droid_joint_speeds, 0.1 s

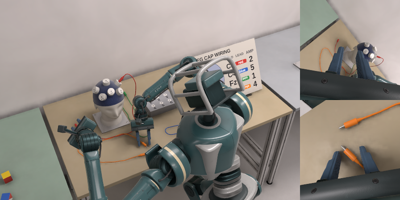R joints 100 13 -115 92 -48 60 -82, 360 45 776, -40 30 -86, 61 79 -1, 41. L joints 138 101 -86 124 -77 72 50, 375 375 1133, 86 -31 -42, -1 -82 58, 27. Torso joints 250. Base. Camera -547 860 2116, 55 -52 -66, -71 -70 -3

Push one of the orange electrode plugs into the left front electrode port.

[-0.01, 0.00, 0.00, 0.00, -0.01, -0.01, 0.00, 1.00, 0.00, 0.00, 0.00, 0.00, 0.00, 0.00, 0.00, 0.75, 0.000, 0.000, 0.000, 0.00]
